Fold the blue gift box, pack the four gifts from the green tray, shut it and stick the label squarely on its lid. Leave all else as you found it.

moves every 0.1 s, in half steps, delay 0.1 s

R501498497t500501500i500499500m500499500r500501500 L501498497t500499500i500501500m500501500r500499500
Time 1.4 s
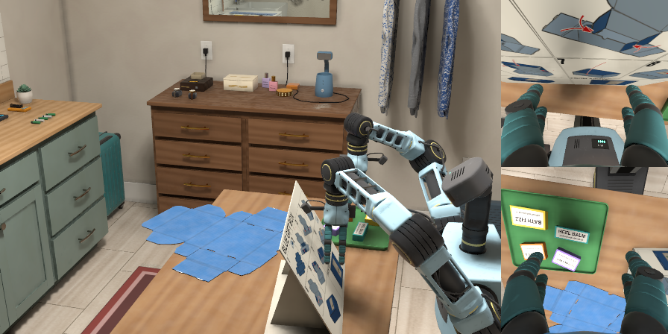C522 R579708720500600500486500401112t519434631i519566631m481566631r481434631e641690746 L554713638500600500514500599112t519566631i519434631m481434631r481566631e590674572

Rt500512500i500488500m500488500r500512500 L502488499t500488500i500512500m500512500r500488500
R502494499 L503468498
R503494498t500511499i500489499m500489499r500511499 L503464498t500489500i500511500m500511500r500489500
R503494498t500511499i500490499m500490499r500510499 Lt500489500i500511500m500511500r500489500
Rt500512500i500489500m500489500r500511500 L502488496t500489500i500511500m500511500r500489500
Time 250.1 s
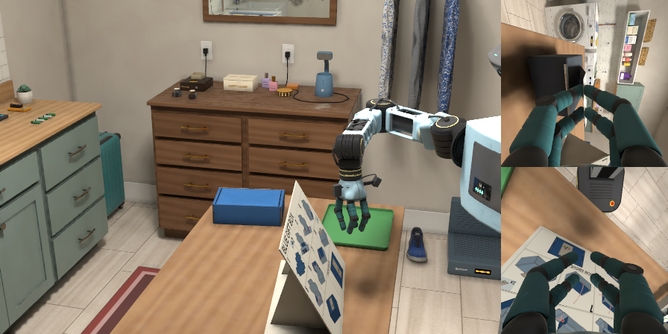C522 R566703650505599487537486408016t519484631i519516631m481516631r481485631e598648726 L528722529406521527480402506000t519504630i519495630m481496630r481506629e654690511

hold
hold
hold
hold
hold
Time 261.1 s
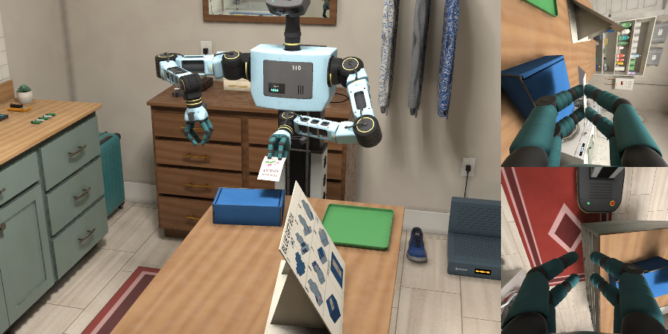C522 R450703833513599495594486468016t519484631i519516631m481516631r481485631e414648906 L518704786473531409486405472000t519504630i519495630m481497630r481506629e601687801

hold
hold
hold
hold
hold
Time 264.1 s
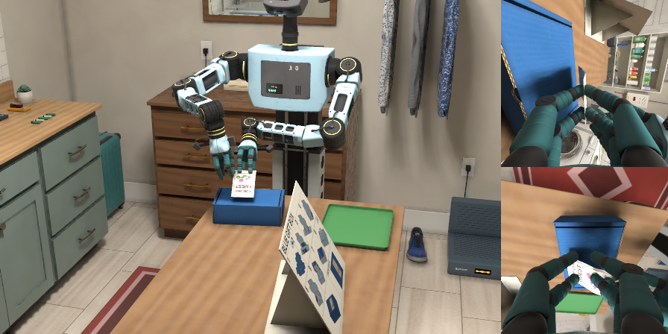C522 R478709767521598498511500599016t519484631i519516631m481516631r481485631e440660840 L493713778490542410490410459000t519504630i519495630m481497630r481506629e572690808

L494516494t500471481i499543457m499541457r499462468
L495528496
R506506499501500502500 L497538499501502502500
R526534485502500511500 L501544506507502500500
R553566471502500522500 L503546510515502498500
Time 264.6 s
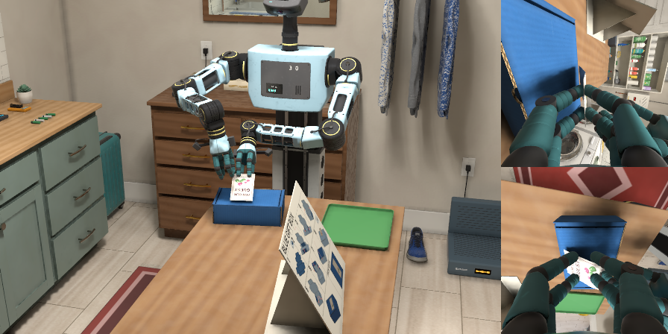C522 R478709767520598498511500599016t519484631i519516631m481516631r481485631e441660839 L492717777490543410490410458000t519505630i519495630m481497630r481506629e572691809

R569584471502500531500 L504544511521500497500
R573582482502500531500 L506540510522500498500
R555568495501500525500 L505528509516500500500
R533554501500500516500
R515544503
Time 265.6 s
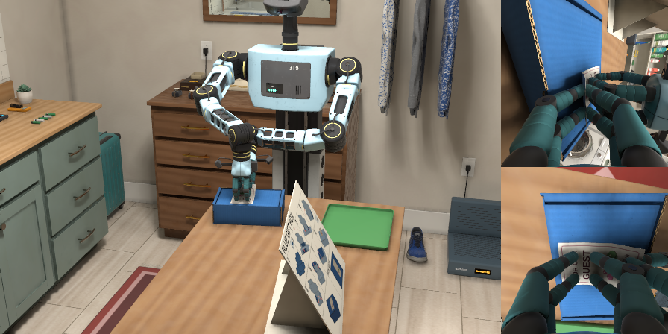C522 R490728762500600500511500599015t519484631i519515630m481515630r481484631e459664832 L493726779491555417488417446000t519505631i519495630m481497630r481506630e573693810

Lt500484491i499526482m499525482r499478486
Ri500502502m500502502 Lt500499500i500499500m500499500r500499500
Lt500502500i500498500m500498500r500502500
Rm500502502 Lt500504500i500496500m500497500r500504500
Lt500512500i500491499m500491500r500511500
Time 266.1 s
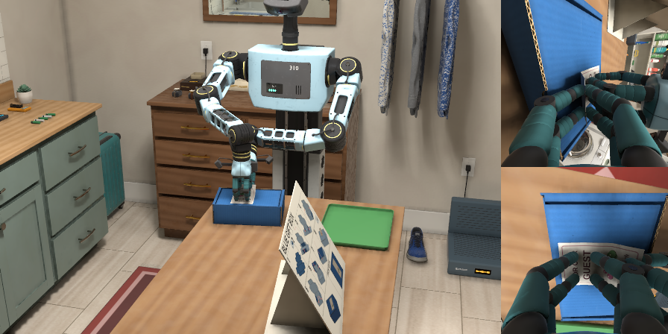C522 R490728762500600500511500599015t519485631i519516631m481516631r481485631e460664832 L493726779491555417488417446000t519506631i519491632m481493631r481509630e573693810

Rr500499501 L499498503i500492499m500489500r500512501
Lt500507500i500493498m500490500r500508501
Rm500502501r500498501 Lt500506500m500494500r500504501
Rt499499501i500502501 Lm500498500r500504501
Rt499498501 Lt500506501r500505501
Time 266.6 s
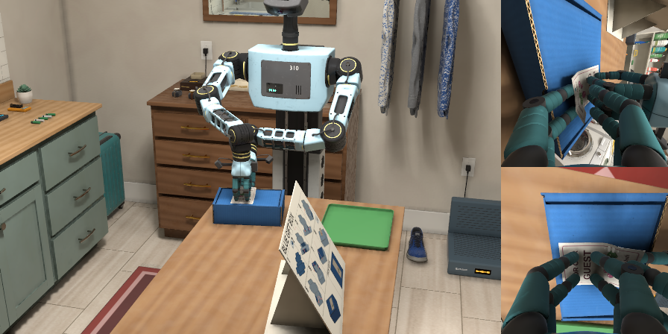C522 R490728762500600501511499599015t519485631i519516631m481516631r481485631e460664831 L493726779490554417488416447018t519514630i519480631m481483631r481516630e573693810

Rr500497501 Lt500507502i500502499
Lm500499501r500506502
Lt500507502i500503499
Rt500497502r500496502 Li500504499r500506502
Ri500501501 L500498500502500499500t500507502
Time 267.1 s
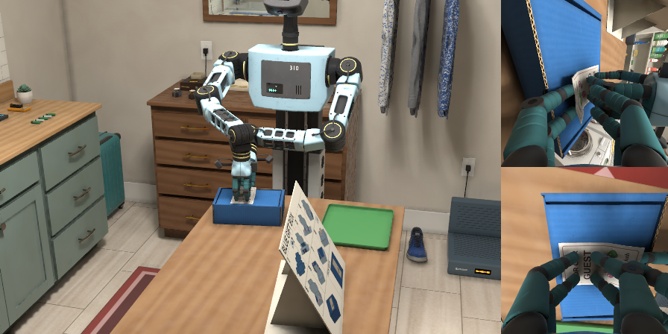C522 R490728762500600501511499599015t518485631i519516631m481516631r481485631e460664831 L493726779490554417489416447019t519515630i519480631m481482631r481517631e573693810

Rr500496501 L500498504506500499500t500507502i500504499r500506501
Rt500496501i500501500m500502500 L501496509511500498500t499507502r500506501
Rr500495501 L501496513518500499500t499507502m500501500
L502494520522500498500r500505501
L502490527524500497500t500506502i500504499
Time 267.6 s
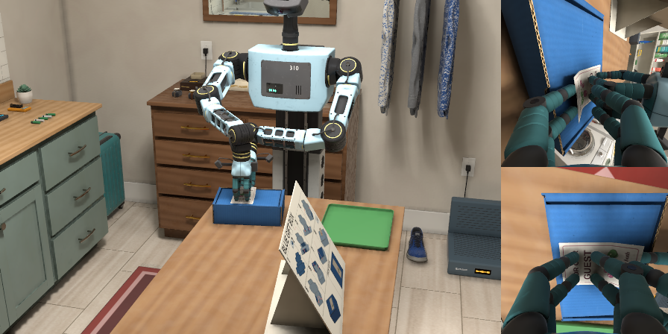C522 R490728762500600501511499599015t518486631i519517631m481516631r481485631e460664831 L493726780490560420488420441020t518518631i519481632m481482631r481520631e573693810

Rt500495502m500501500 L503488533526500496500
Rt500495502r500495502 L503488533527500495500t500501501i500501500r500497500
Rt500495502 L503494524525498495500t500496499i500499500r500495499
L502498515t500495498r500495499
Lt500496498
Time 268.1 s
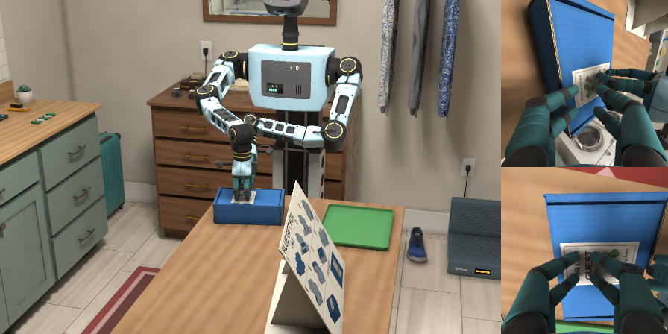C522 R491728762500600499511501599015t518485631i519516631m481516631r481484631e459665832 L493723786492572431486431429021t518522633i519484631m481483631r481521632e573694811

L501502502503500501500
Lr500499500
hold
Rt501495502 L508500498502500499500
Rt501494502 L544484492511498498500
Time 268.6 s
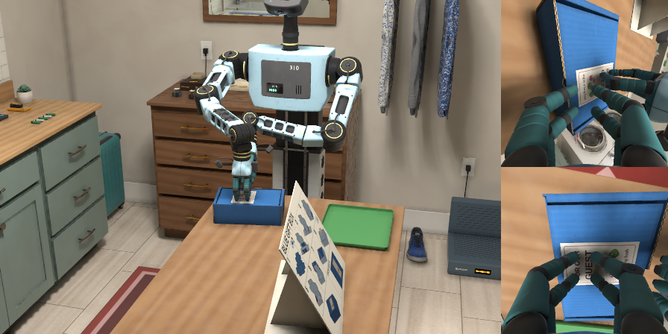C522 R491728762500600499511501599015t518485631i519516631m481516631r481484631e459665832 L494723787492574434486433427018t518518631i519483631m481483631r481518631e572694811

R499516503m500501500 L589464485520496498500
R502500508 L620454464524498497500
R505486516502498499500m500500501 L631454443522498498500
R508482542m500499500e456488512 L627456425519500496500
R509484567502498499500t500499500i500499500r500501500 L622456416514498496500
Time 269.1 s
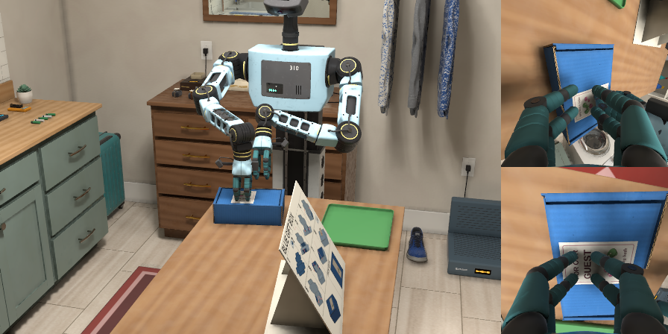C522 R491727763500600499511501599021t519480633i519517631m481517631r481481632e456664833 L512716781493583444487444418018t518518631i519483631m481483631r481517631e592692805

R506496573t499504499r500503499 L616454409511500496500
R503508561 L607454409508498498500
R502518536t500504499 L573466431
R503526517t500502499 L540484462
R501522506
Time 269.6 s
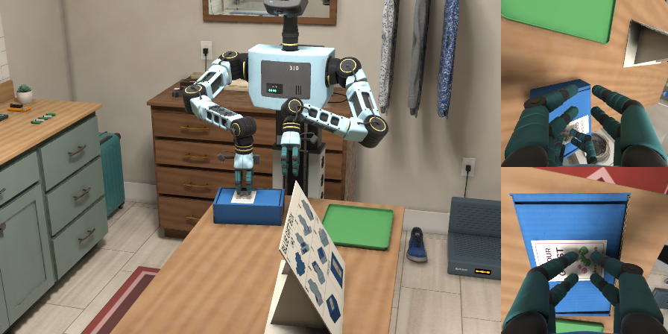C522 R492727774500600499510501599016t519484632i519516631m481516631r481483631e448665837 L533707764495587450486450415018t518518631i519483631m481483631r481517631e608686803

L502502499500500500500
R499494505
R492474502502500499500
R460442496500500488500r500501500
R424412489498500478500
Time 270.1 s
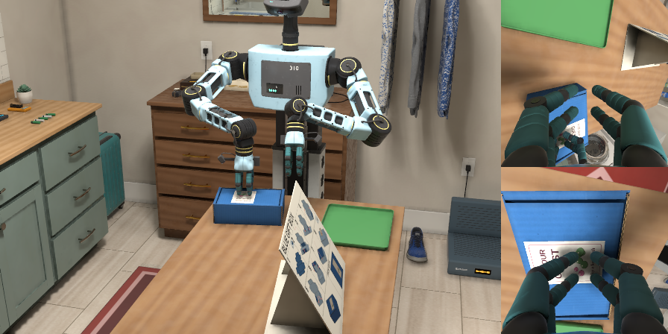C522 R492726775501600500510500600015t519484631i519516631m481516631r481484631e447664837 L534707762495587450486450414018t518518631i519483631m481483631r481517631e608686803

R392396487498500469500
R388394487497500467500
R416424491496500474500
hold
hold
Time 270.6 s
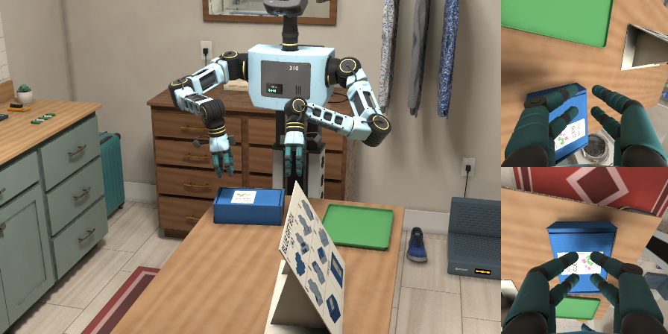C522 R475708772519598498510500599015t519484631i519516631m481516631r481484631e435660844 L534707763495587450486450415018t518518631i519483631m481483631r481517631e608686803

R500498500
hold
hold
hold
hold
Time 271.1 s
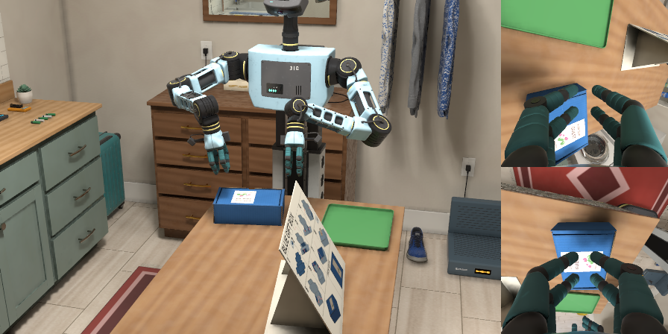C522 R473706772521598498510500600015t519484631i519516631m481516631r481484631e434659845 L534707763495587450486450414018t518518631i519483631m481483631r481517631e608686803

R499502505 L500502504
hold
L499502505
R499502503
hold
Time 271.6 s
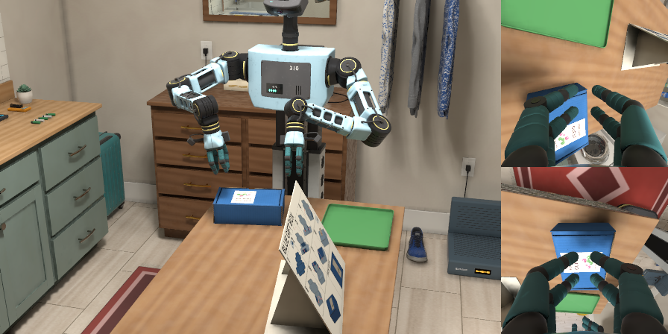C522 R473706772521598498510500600015t519484631i519516631m481516631r481484631e434659845 L534707763495587450486450414018t518518631i519483631m481483631r481517631e608686803

hold
hold
hold
L501500502
hold
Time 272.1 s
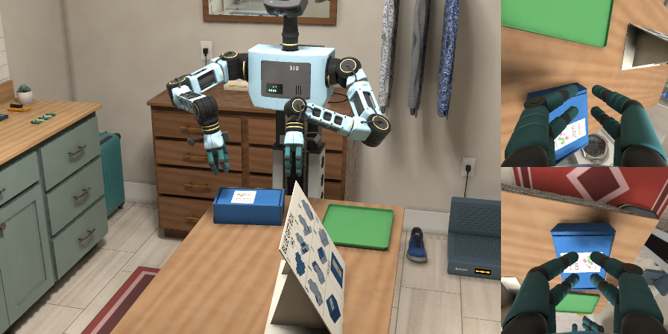C522 R473706772521598498510500600015t519484631i519516631m481516631r481484631e434659845 L534707763495587450486450414018t518518631i519483631m481483631r481517631e608686803

hold
hold
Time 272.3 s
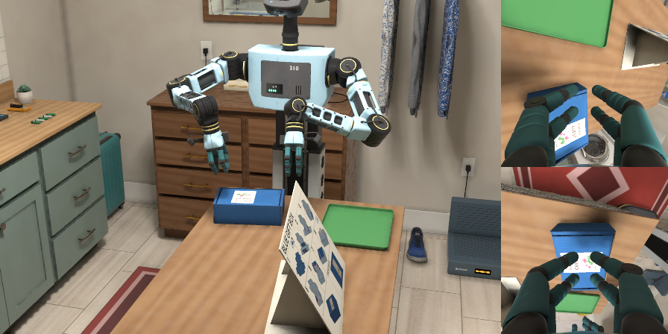C522 R473706772521598498510500600015t519484631i519516631m481516631r481484631e434659845 L534707763495587450486450414018t518518631i519483631m481483631r481517631e608686803

hold
L501502502
done
